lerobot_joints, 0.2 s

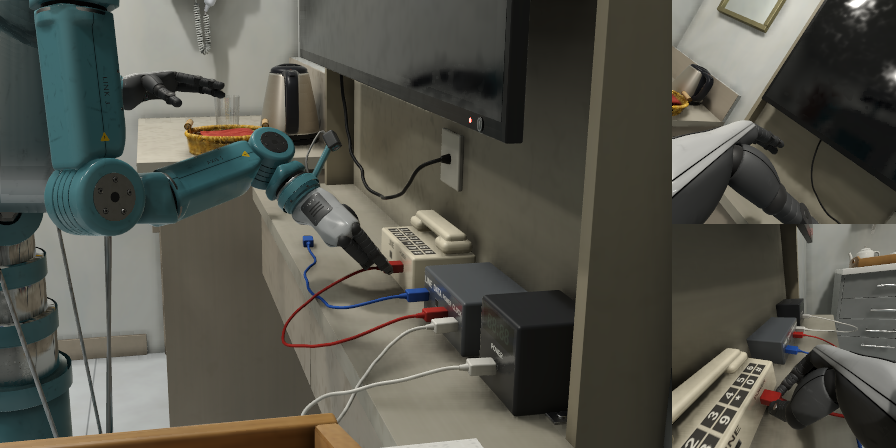R joints 0 12 -13 109 -42 -89 142, 430 -365 41, 68 -21 -70, -36 -93 -8, 3, tips 15 34 124, 16 59 126, 7 45 63. L joints -27 18 -4 139 42 -18 49, 379 137 228, 47 -86 -18, -88 -45 -12, 96, tips 15 12 123, 21 -106 124, 4 -106 125. Torso joints 292. Base. Camera -256 -1345 405, 51 82 -25, 85 -53 0
{"right_j1.pos": 0.1, "right_j2.pos": 11.9, "right_j3.pos": -13.1, "right_j4.pos": 108.5, "right_j5.pos": -42.1, "right_j6.pos": -88.6, "right_j7.pos": 141.7, "right_grip.pos": 3, "right_thumb_x.pos": 14.5, "right_thumb_y.pos": 34.2, "right_thumb_z.pos": 123.7, "right_index_x.pos": 15.6, "right_index_y.pos": 59.2, "right_index_z.pos": 125.6, "right_middle_x.pos": 6.9, "right_middle_y.pos": 44.8, "right_middle_z.pos": 62.5, "left_j1.pos": -27.4, "left_j2.pos": 18.0, "left_j3.pos": -3.6, "left_j4.pos": 138.7, "left_j5.pos": 42.1, "left_j6.pos": -17.7, "left_j7.pos": 49.3, "left_grip.pos": 100, "left_thumb_x.pos": 15.1, "left_thumb_y.pos": 11.9, "left_thumb_z.pos": 123.1, "left_index_x.pos": 21.2, "left_index_y.pos": -105.6, "left_index_z.pos": 124.3, "left_middle_x.pos": 4.1, "left_middle_y.pos": -106.2, "left_middle_z.pos": 125.3, "t1.pos": 291.6, "forward.pos": 0.0, "left.pos": 0.0, "turn_left.pos": 0.0}

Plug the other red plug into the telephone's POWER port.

{"right_j1.pos": -0.8, "right_j2.pos": 13.3, "right_j3.pos": -14.4, "right_j4.pos": 109.3, "right_j5.pos": -42.3, "right_j6.pos": -88.4, "right_j7.pos": 142.1, "right_grip.pos": 0, "right_thumb_x.pos": 20.9, "right_thumb_y.pos": 66.9, "right_thumb_z.pos": 108.0, "right_index_x.pos": 22.7, "right_index_y.pos": 25.2, "right_index_z.pos": 107.6, "right_middle_x.pos": 6.9, "right_middle_y.pos": 44.8, "right_middle_z.pos": 62.4, "left_j1.pos": -27.4, "left_j2.pos": 18.1, "left_j3.pos": -3.6, "left_j4.pos": 138.7, "left_j5.pos": 42.2, "left_j6.pos": -17.6, "left_j7.pos": 49.3, "left_grip.pos": 100, "left_thumb_x.pos": 15.1, "left_thumb_y.pos": 11.9, "left_thumb_z.pos": 123.1, "left_index_x.pos": 21.2, "left_index_y.pos": -105.6, "left_index_z.pos": 124.3, "left_middle_x.pos": 4.1, "left_middle_y.pos": -106.1, "left_middle_z.pos": 125.3, "t1.pos": 291.7, "forward.pos": 0.3, "left.pos": -0.1, "turn_left.pos": 0.0}
